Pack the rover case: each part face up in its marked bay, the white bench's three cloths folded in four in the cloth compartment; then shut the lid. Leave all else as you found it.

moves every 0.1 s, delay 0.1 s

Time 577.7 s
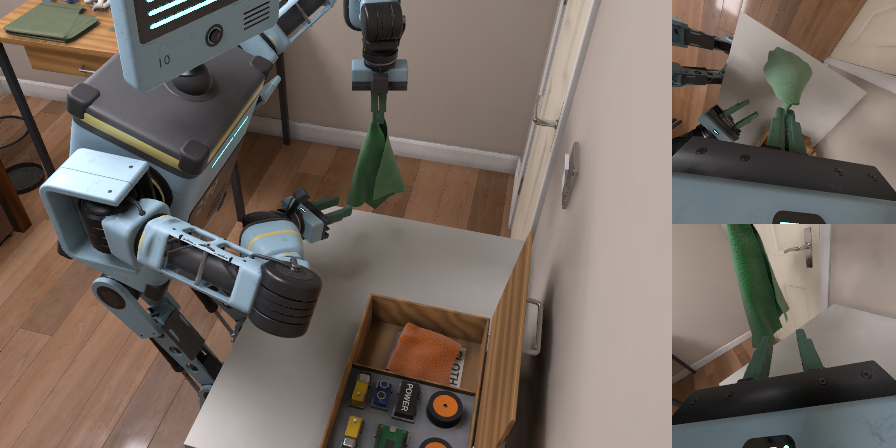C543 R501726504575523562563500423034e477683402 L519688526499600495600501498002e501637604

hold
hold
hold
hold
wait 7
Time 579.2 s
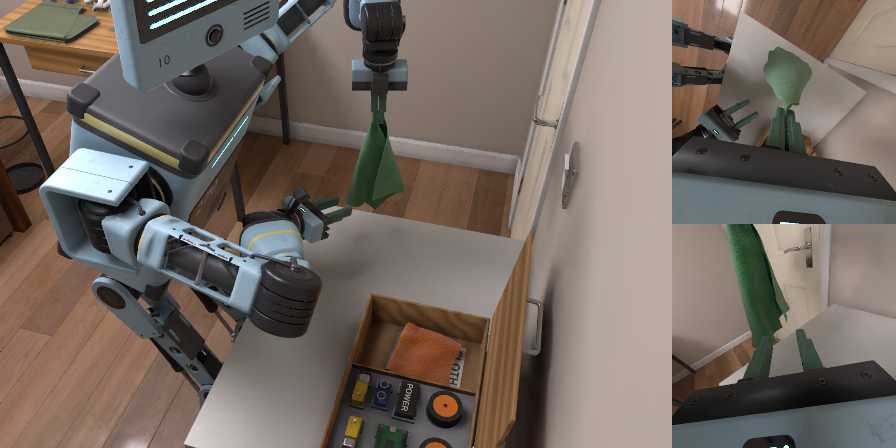C543 R501726504575523562563500423034e477683402 L519688526499600495600501498002e501637604

hold
hold
hold
hold
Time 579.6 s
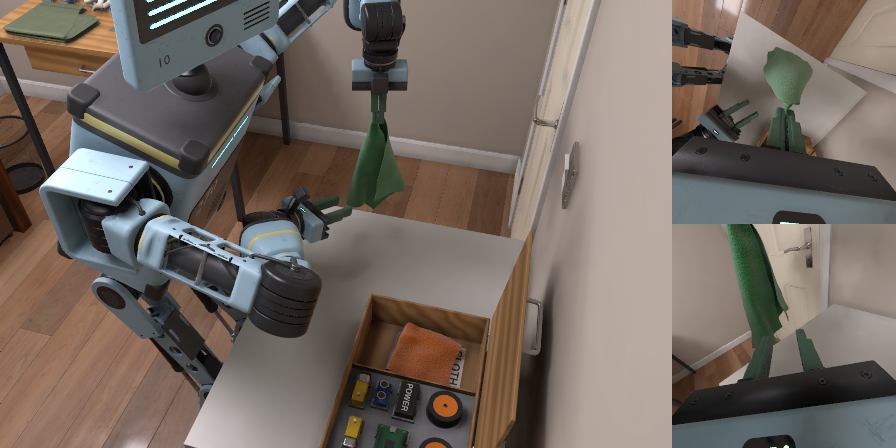C543 R501726504575523562563500423034e477683402 L519688526499600495600501498002e501637604

hold
hold
hold
hold
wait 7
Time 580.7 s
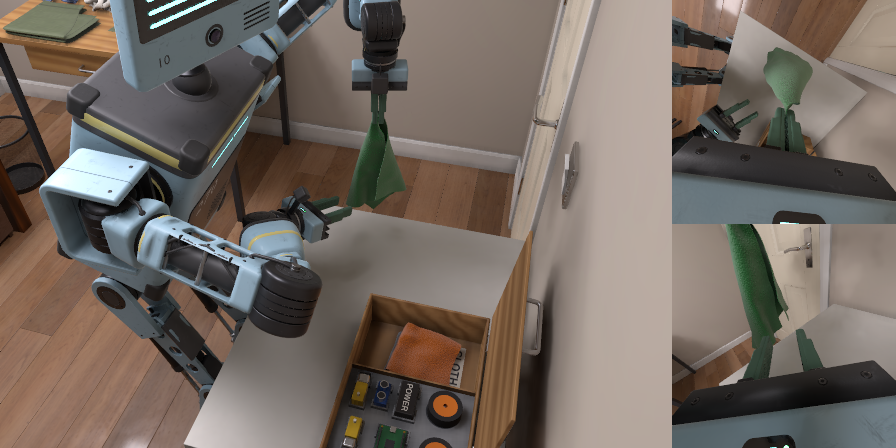C543 R501726504575523562563500423034e477683402 L519688526499600495600501498002e501637604

hold
hold
hold
hold
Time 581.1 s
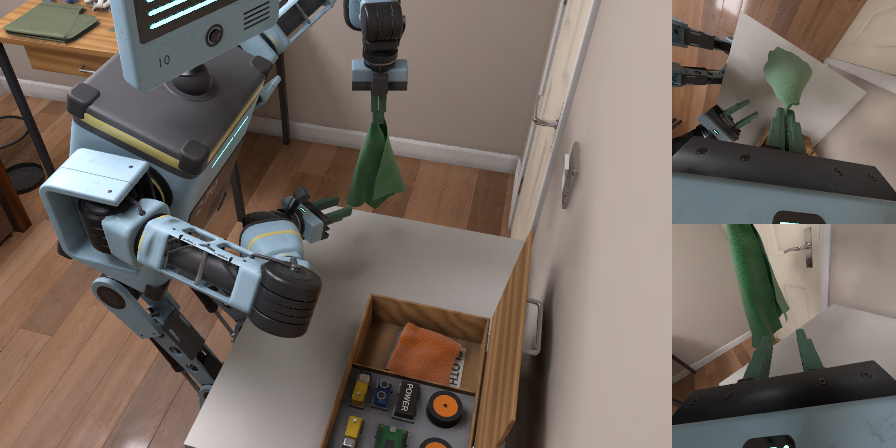C543 R501726504575523562563500423034e477683402 L519688526499600495600501498002e501637604

hold
hold
hold
hold
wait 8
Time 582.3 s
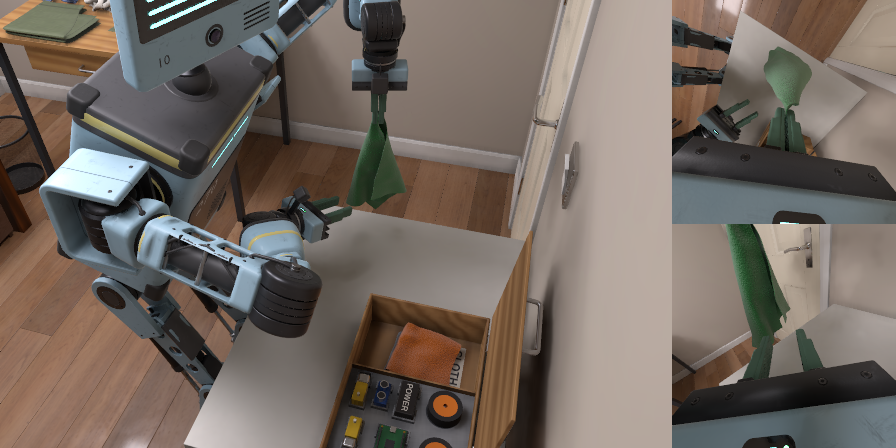C543 R501726504575523562563500423034e477683402 L519688526499600495600501498002e501637604

hold
hold
hold
hold
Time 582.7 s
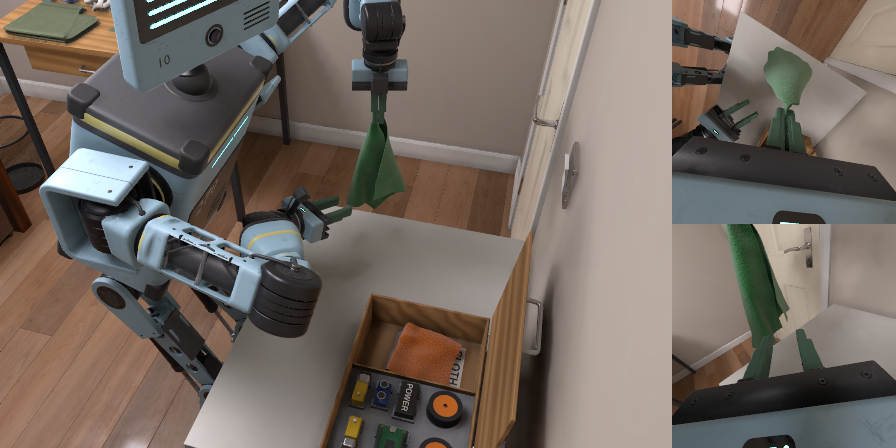C543 R501726504575523562563500423034e477683402 L519688526499600495600501498002e501637604

hold
hold
hold
hold
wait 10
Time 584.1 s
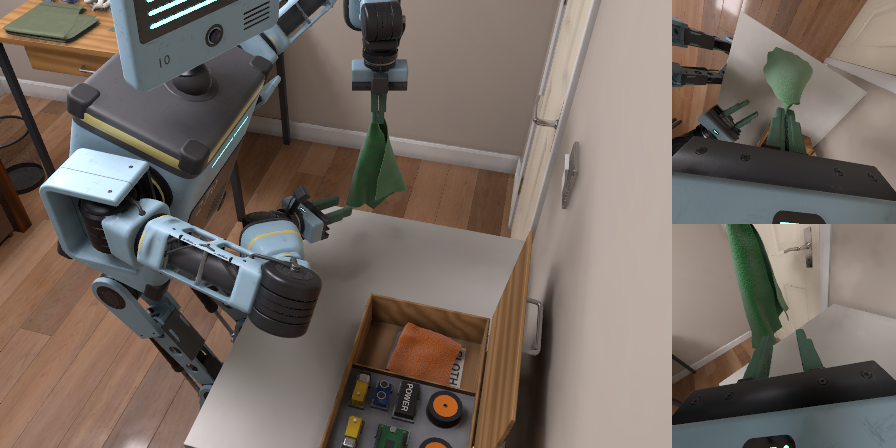C543 R501726504575523562563500423034e477683402 L519688526499600495600501498002e501637604

hold
hold
hold
hold
